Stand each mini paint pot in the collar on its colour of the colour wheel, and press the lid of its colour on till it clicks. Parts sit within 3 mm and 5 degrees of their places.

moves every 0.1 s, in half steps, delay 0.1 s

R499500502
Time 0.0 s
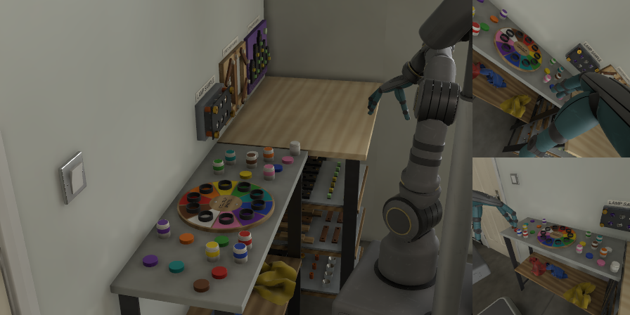C526 R597662640500600500413500549081t513490603i518589604m503590605e600621555

B502497502
B507488508
B515476517
B522464525
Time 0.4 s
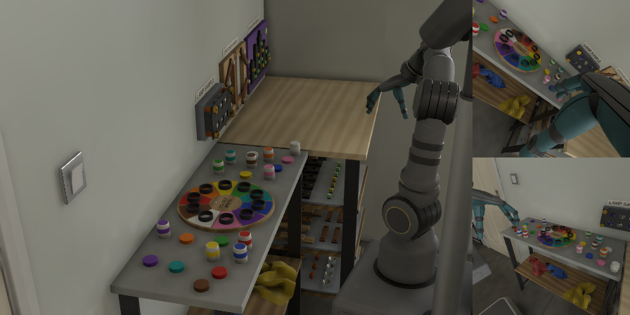C526 R595661642500600501412500548081t513490603i518589604m503590605e599621557

B527456531
B531450536
B534447538
B534447538
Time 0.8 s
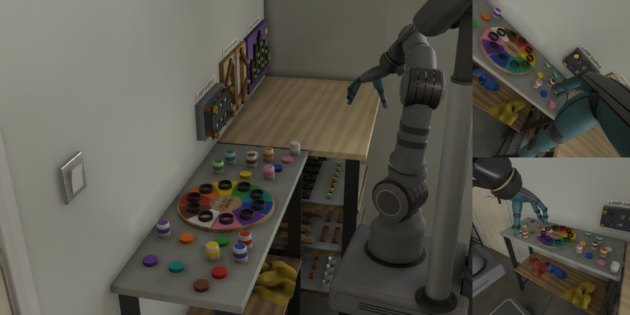C526 R585661664500600500408500539081t513490603i518589604m503590605e597621577

B532450536
B528455532
B522464526
B515474518
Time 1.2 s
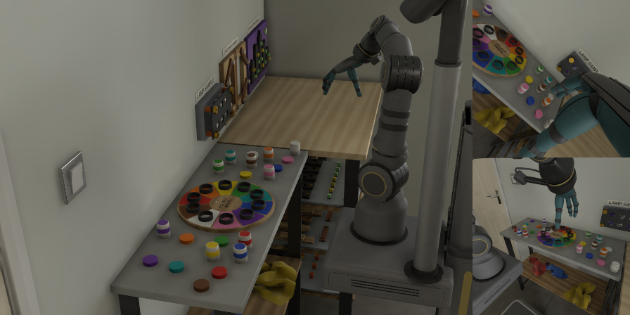C526 R571662686500600500405500530081t513490603i518589604m503590605e592621601

B508487509
hold
hold
hold
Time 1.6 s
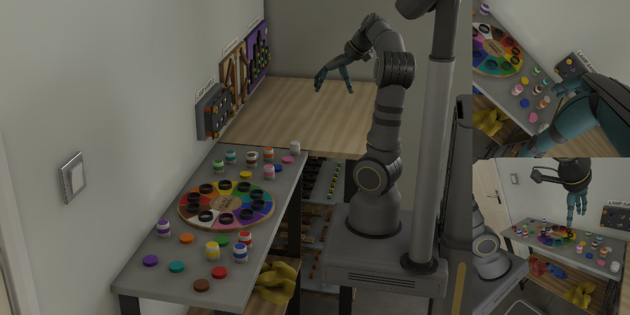C526 R567662690500600500404500527081t513490603i518589604m503590605e590621608

hold
hold
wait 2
R498510501e500510500
R498526501e500526500
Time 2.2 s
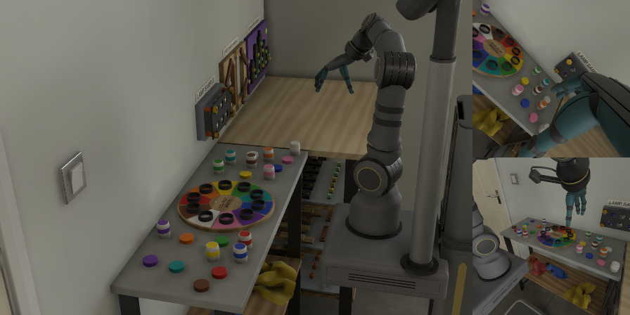C526 R568662690500600500404500528081t513490603i518589604m503590605e590621608

R498544501e500542500
R498558501e502550499
R497562500e502552499
R497558500e502552499
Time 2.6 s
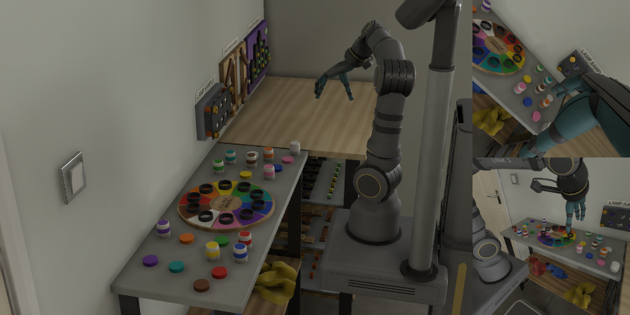C526 R568668690500600500404500528081t513490603i518589604m503590605e590627608

R498552501e500552500
R498550501e500552500
R498548501e500552500
R498540501e498552501
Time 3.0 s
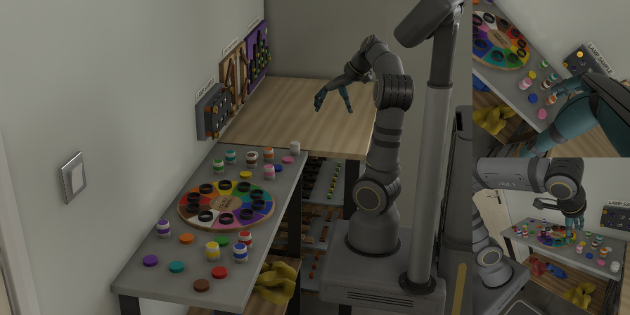C526 R568678690500600500404500528081t513490603i518589604m503590605e590636608

R498526501e498540501
Re498520501
R497502500
hold
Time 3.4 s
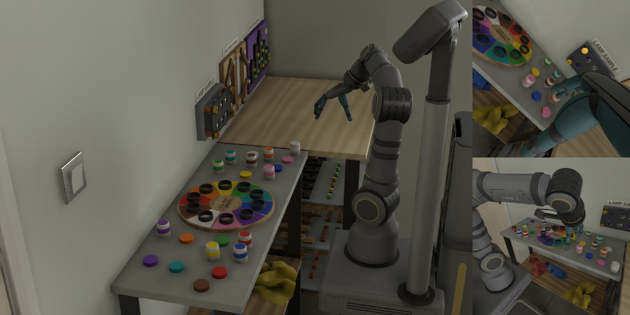C526 R568684690500600500404500527081t513490603i518589604m503590605e590643608

hold
hold
R491512520500504500500t500504501i500497501m500496500
R480522542500508500500t500509501i500491501m500491500
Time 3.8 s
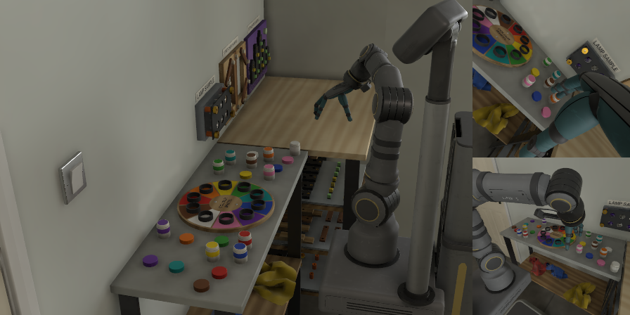C526 R567684690500600500404500528081t513490603i518589604m503590605e590643608

R467536566500514500500t500511501i500489501m500488500
R458544584500518500500t500513500i500488500m500488500
R452552596500522500500t500511500i500490500m500489500
R450556603502524499500t500510500i500494500m500496500
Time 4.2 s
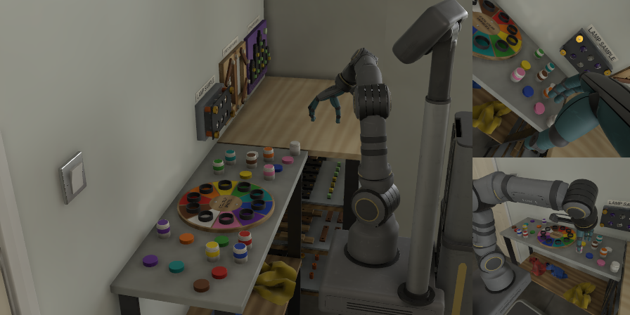C526 R562690702500600500407500536061t513503605i518576605m503576605e579644616

R450558606502524499500t500502500i500499500m500499500
R449558605502524499500t500505500i500498500m500498500
R449560605500522500500t501518497i500489499m500493499
R450564603501522502500t500499500i500499500m500498500
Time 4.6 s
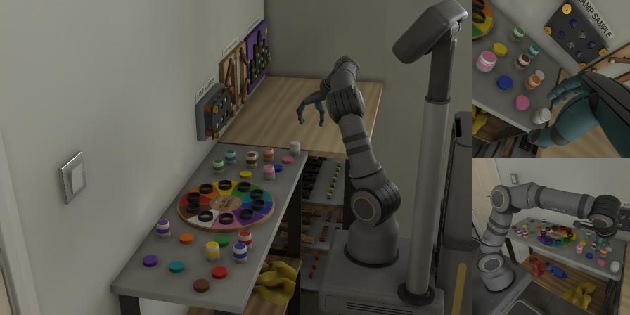C526 R553700720501600499413501549050t513510605i518571606m503572605e566651631

R454568598501522502500t500495500i500501500
R458572587503520500500
R465570568503516500500
R474566547503510500500
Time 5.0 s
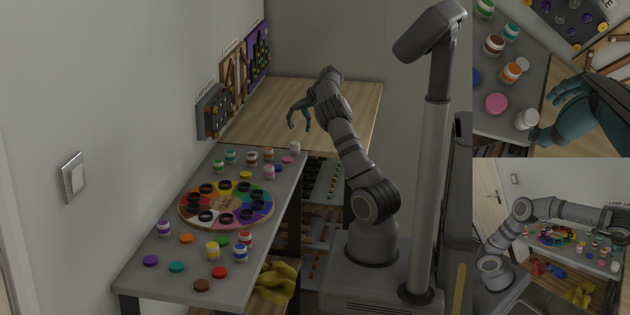C526 R546712737501600499419501559049t513509604i518570605m503571605e560662645

R486550527501506502500
R493536511
R497518503
R500508500
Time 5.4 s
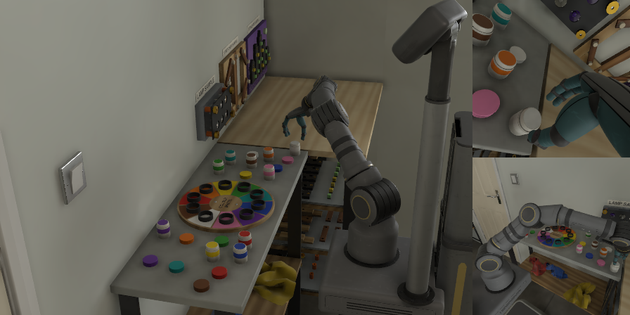C526 R543721741500600499422500562050t513508604i518570605m503571605e559668650

hold
hold
hold
R499518493
R498538488502500499500
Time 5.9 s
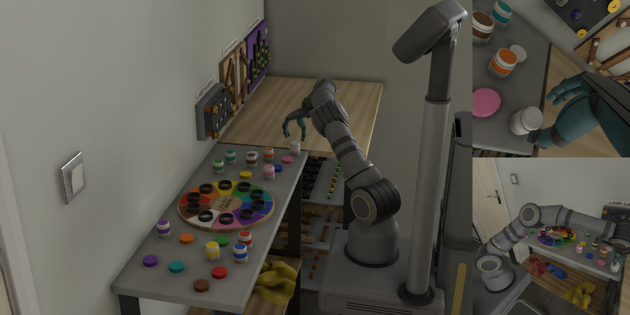C526 R543722741500600500422500562050t513508604i518570605m503571605e559668650

R498550488
R498546494t500503500i500498500m500497500
R499532498t500509500i500492500m500492500
R500518500t500513500i500488500m500488500
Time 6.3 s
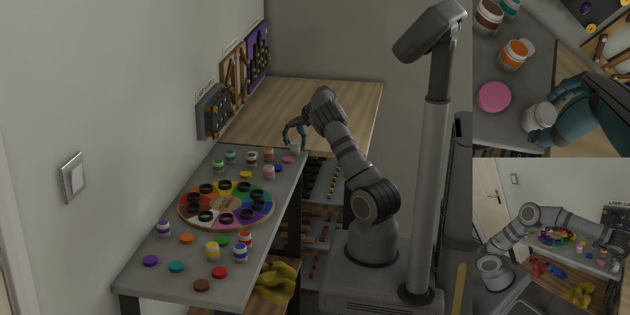C526 R543729740500600500421500562049t513508604i518570605m503571605e557668649

R500508500t500512500i500489500m500488500
R499502498t501510499i500494499m500497499
R499488498t502523493i499486496m500494498
R497470497t504536484i499477491m500490495
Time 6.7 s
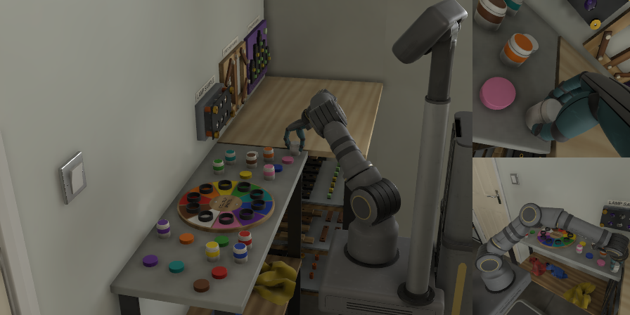C526 R543731740500600500422500562031t513517605i518561606m503560606e557668650

R489446486500498500500t504538482i499474490m500488495e495484481
R477434469499494498500t504538482i499471489m501484495
R459436441499488498500m501485495
R441448416499484498500t504534484i498474490
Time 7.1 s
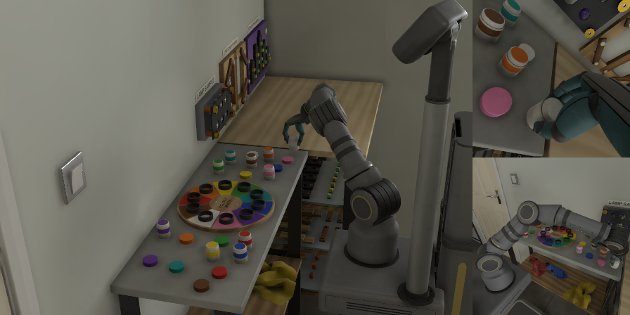C526 R541724738500600500421500561028t513521604i519561605m503561605e557666647

R429468398499480498500t505530488i494479493m500489496
R424482389499478496500t507524492i494483495m501491498
R423492388499478496500t507521494i497485496m501493498e501456419
R423496388497478497500t506519495i497487497
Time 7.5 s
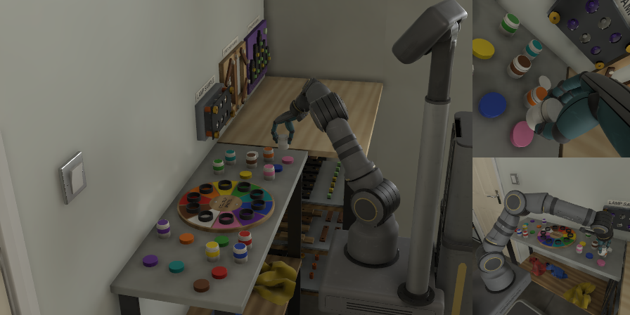C526 R530717721502600500415501552028t511520604i520560605m502560605e556656633

R424500389497478497500t504516496i498488497m501495499
R424500389497478497500t502515496i498489497m501496499
R422500390497478497500t500515496
R421500389497478497500t500520494i499485496m501494498
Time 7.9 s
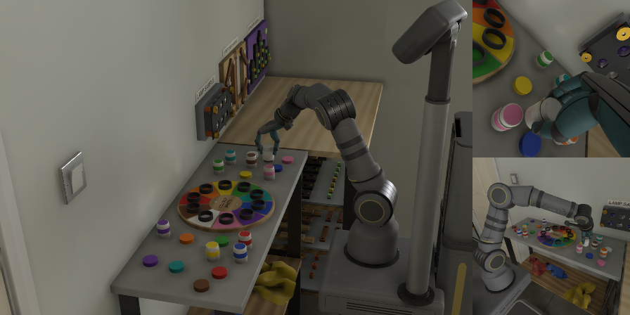C526 R517717702504600500408503540029t515519604i518561606m503560605e558650620

R421500389497478497500t501526491i499481494m501492497
R423498388499478496500t502530489i499478493m501490497
R423498388497478497500
R424498389497476497500t502531489
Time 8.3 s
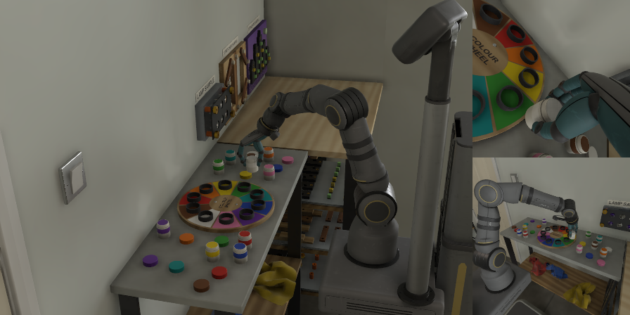C526 R503717682506600500404506528028t514519604i518560605m503559605e564646613

R422500390497478497500t502530489
R422500390497478497500t501528490i499480494m501491497
R421500389499478498500t501525491i499482494m501492497e485502476
R422500390499478498500t501523493i499484496m501493498e478506474
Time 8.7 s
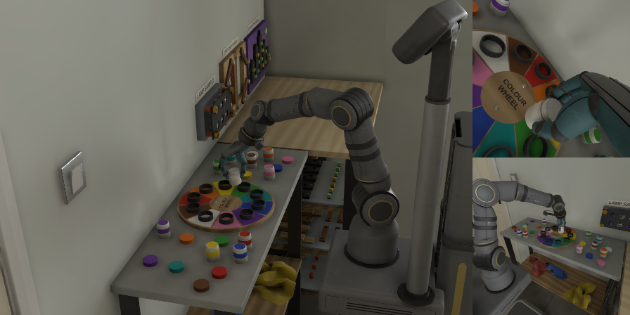C526 R490717662508600500401508514028t514519604i518560605m503559605e565645609

R425504391499478498500t501522493i499485496
R429508398499480498500t500521494m501494498
R440514412499482498500t500520494i499485496
R451520431499486498500
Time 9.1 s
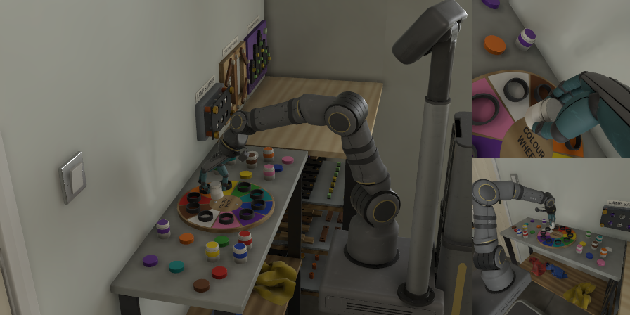C526 R476717643509600501400509501028t513519604i518561605m503560605e561646605

R469524456499490498500i499486496
R484524477t501522494i499484496m501492498
R495516494t502524492i499482495m501492497
Rt502525491m501491497
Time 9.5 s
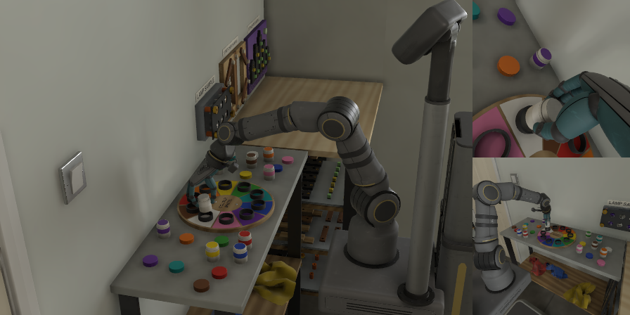C526 R470721633511599501401511494029t513519604i518561605m503560605e556648602

Rt502525492
Rt502526491
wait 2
R500500503
R501502504
R501508504t502525492
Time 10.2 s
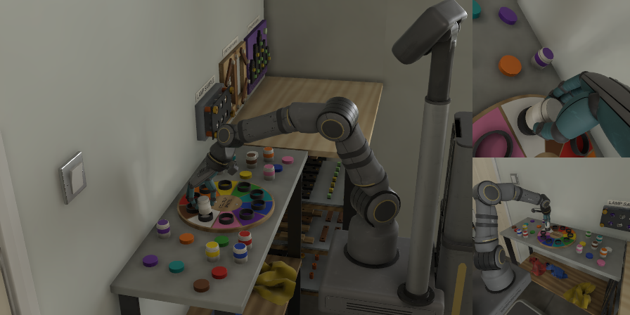C526 R470722633510599501401510494028t512519604i518560605m503560605e556648602

R501512504500500503500
R501514502501500507500
R501514502499500511500t502523493i499483495m501492498
R504514502498500517500
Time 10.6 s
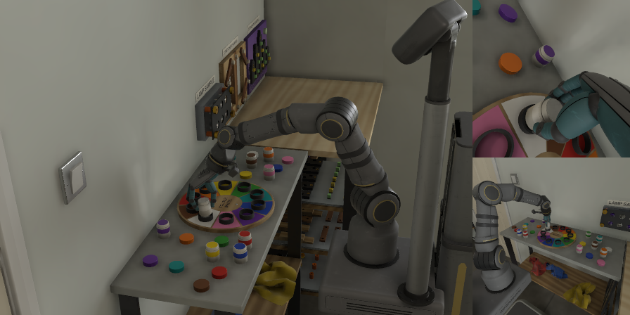C526 R470724633509600501401509494028t512519604i518560605m503560605e556648603

R504514502498500517500
R504514502t502522494i499484496m501493498
R503512500t502516496i499488497m501495498
Rt500506499i500496499m500498499
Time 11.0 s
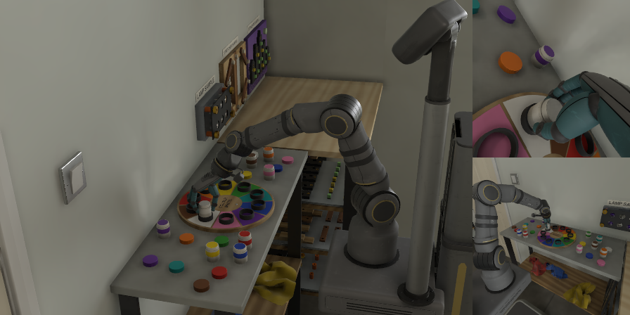C526 R470727633500600500400500494029t512519604i518560605m503560605e559647604

R500502500t500499500i500501500m500501500
Ri500501500m500501500
Rt500499500i500502500m500502500
Rt500498500i500502500m500502500
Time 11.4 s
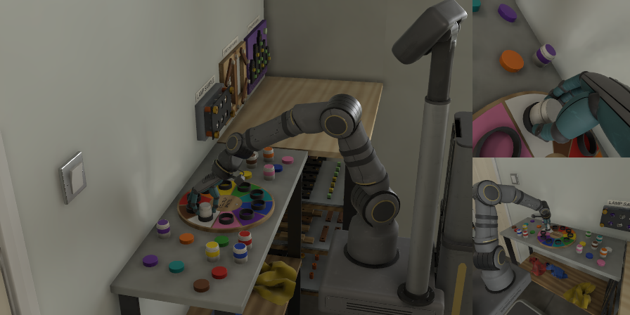C526 R470728633500600500400500494032t512517605i518562606m503561605e558647604

Rt500494500i500506500m500506500
Rt500491500i499508500m500508500
Rt500493500i499506500m500506500
Rt500497500
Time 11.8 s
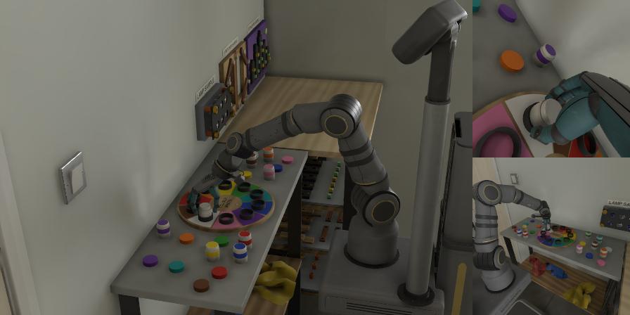C526 R470728633500600500400500494042t512512605i518567606m503567605e558647604

R500496503
R500478503
R500456497t501499500m500501500
R504448471500496500500
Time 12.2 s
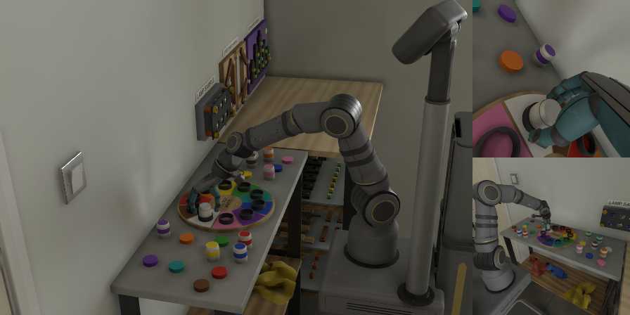C526 R470727633500600500400500494048t512509605i518570606m503570605e559647604

R510452440500492500500
R514468410500488500500
R516482394500486500500
R517492382500484500500
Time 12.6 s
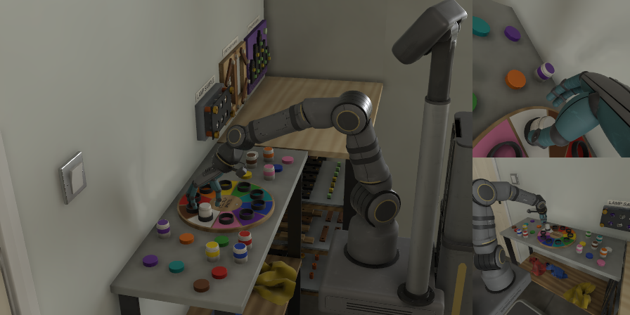C526 R471719625500600501401500490049t513508605i518570606m503570605e566645604

R517498379499484498500
R517500382499484498500
R518504389499486498500
R515506405500488500500
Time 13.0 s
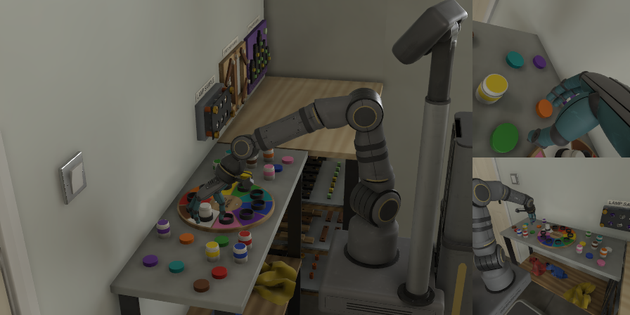C526 R475718604500600500402500480049t513508605i518570606m503570605e573643604

R512512423500490500500
R506514451500492500500
R504518473
R502512490
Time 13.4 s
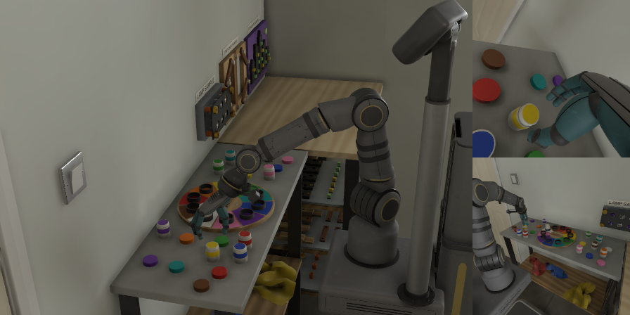C526 R477720589500600501403500474049t513508605i518570606m503570605e574643603

R500506497
hold
hold
hold
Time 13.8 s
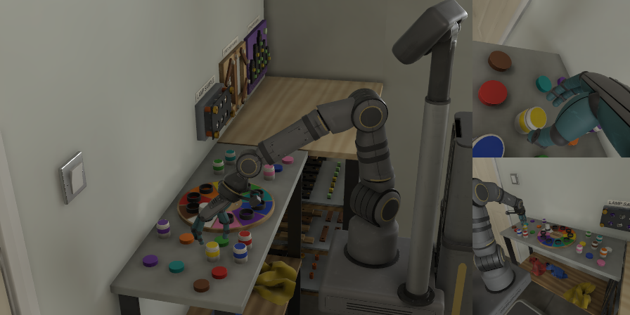C526 R477721588500600501404500473049t513508605i518570606m503570605e573643603

hold
hold
R500498503
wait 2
R497518503
R495538504497500500500
R495550504
R497546503t500503500i500498500m500497500
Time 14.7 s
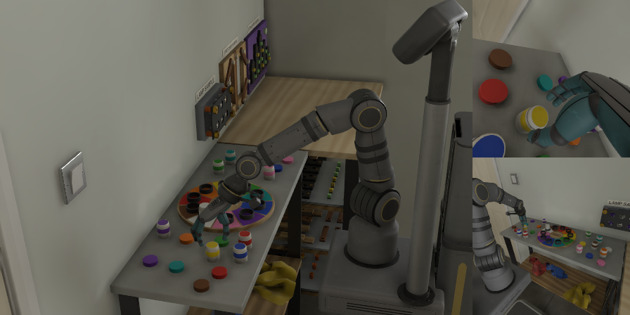C526 R477724588500600500404500473049t513508605i518570606m503570605e572644602

R500530500t500508500i500492500m500492500
R500518500t500512500i500489500m500488500
Rt500511500i500489500m500489500
Rt500510498i500493498m500497499
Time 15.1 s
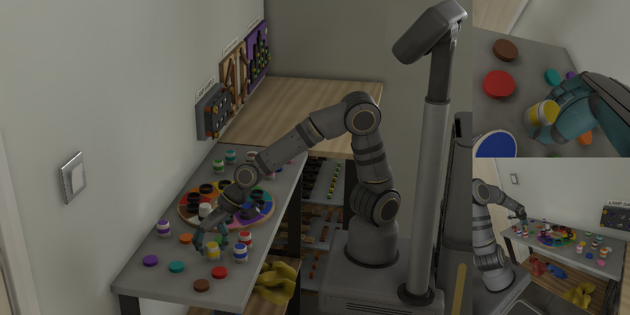C526 R476730588500600500404500473037t513514605i518564606m503564605e569644600

R500488503t502523493i500485496m500494498
R501470504t504537484i499477491m501489495
R500444516t504538482i499474490m501487495
R501428533500502500500t505538482i499472489m501484495
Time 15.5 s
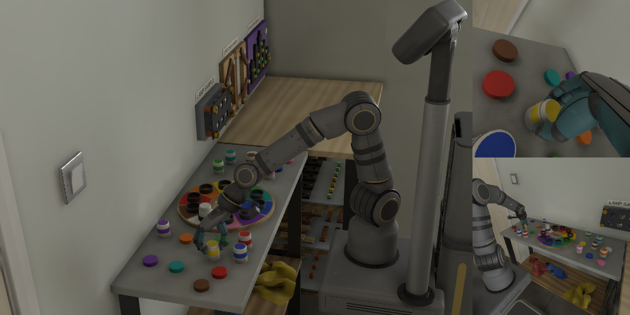C526 R476729588500600500404500473028t513519604i518560605m503561605e570644601

R504428567500506497500
R506440599502508496500t504535484i500473490m501485495
R507460621502510496500t502531487i502477493m501489496
R509476633502510496500t499527491i502481495m501491497
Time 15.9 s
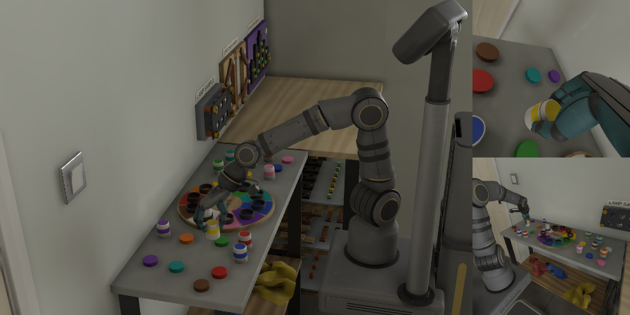C526 R477717597501600500403501476028t515520604i515560605m503559605e575643605

R508490636501512494500t499523493i499484496m500492498
R508496636501512494500t499520494i499486496m500493498
R508498636501512494500t500517495i499488497m501493498
R510500637502510496500t500515496i500489497m501494498e451508494
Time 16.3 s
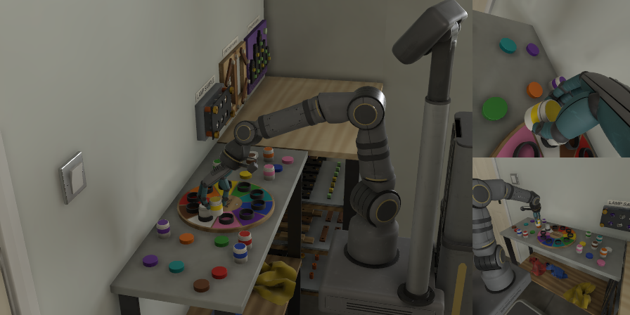C526 R479714621504600500402504482029t513519604i518560605m503560605e574643606

R510500637500512497500t500516496
R508500636502512496500t501521494i500486496m500492497
R507500637502512496500t502527491i499483495m500491497
R508502636502510496500t503530489i499481494m500490496
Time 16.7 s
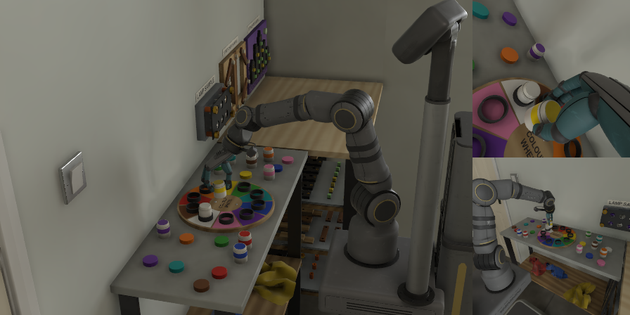C526 R480714645506600500401506489029t512518604i518559605m503560605e564645606

R509508633502510496500t504531488i498480493m501489496
R508516626500510497500
R507526606500510497500t504530489
R505534581500508497500i500481494
